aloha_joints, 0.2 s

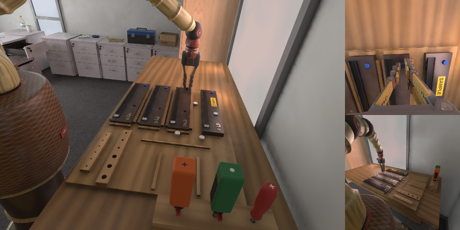R joints -22 57 15 51 0 56 128, 763 290 63, 0 0 -100, 96 -28 0, 13. Torso joints 278. Base. Camera 494 -615 487, 18 81 -55, 98 -17 6
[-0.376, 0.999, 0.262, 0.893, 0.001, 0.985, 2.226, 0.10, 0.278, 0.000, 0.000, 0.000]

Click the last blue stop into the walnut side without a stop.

[-0.376, 1.005, 0.263, 0.890, 0.002, 0.980, 2.226, 0.06, 0.278, 0.000, 0.000, 0.000]
